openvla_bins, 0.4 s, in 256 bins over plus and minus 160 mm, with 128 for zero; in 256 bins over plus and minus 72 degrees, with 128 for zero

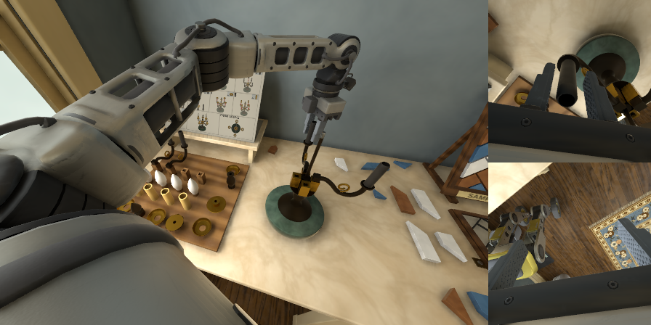R 439 150 -58, 0 72 69, 80 41 -43, 110. L 205 -88 496, 0 73 69, 23 67 -71, 36. Base. Head 36 44. Camera 509, 0 -72 -69

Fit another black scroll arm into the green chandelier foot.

128 128 128 128 128 128 255 128 114 114 128 128 128 83 128 128 128 128 128
